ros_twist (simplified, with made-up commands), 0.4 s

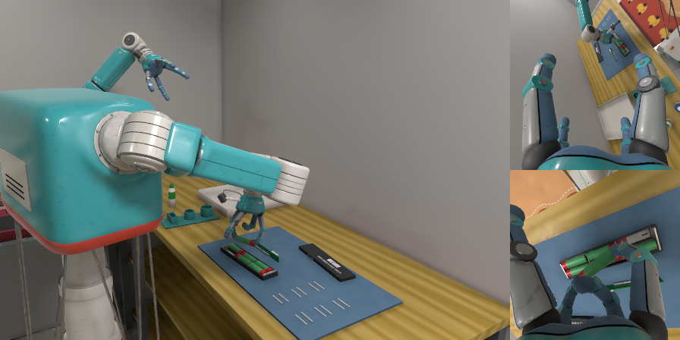R 415 -142 92, -26 -6 -96, 94 21 -27, 67, tips 0 -98 106, 37 0 124, 0 -17 79, -36 0 124. L 460 298 507, 14 -81 -57, -97 0 -25, 126, tips 0 73 123, 73 0 123, 0 -73 123, -73 0 123. Camera -359 -981 619, 67 69 -27, 72 -69 1

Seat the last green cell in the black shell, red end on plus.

right_twist: {linear: {x: 0.009, y: 0.151, z: -0.062}, angular: {x: 0.01, y: -0.19, z: -0.73}}
right_gripper: {position: 0.067}
right_thumb: {thumb_x: 0.000, thumb_y: 0.000, thumb_z: 0.000}
right_index: {index_x: 0.000, index_y: 0.000, index_z: 0.000}
right_middle: {middle_x: 0.000, middle_y: 0.000, middle_z: 0.000}
right_ring: {ring_x: 0.000, ring_y: 0.000, ring_z: 0.000}
left_twist: {linear: {x: 0.000, y: 0.000, z: 0.000}, angular: {x: 0.00, y: 0.00, z: 0.00}}
left_gripper: {position: 0.126}
left_thumb: {thumb_x: 0.000, thumb_y: 0.000, thumb_z: 0.000}
left_index: {index_x: 0.000, index_y: 0.000, index_z: 0.000}
left_middle: {middle_x: 0.000, middle_y: 0.000, middle_z: 0.000}
left_ring: {ring_x: 0.000, ring_y: 0.000, ring_z: 0.000}
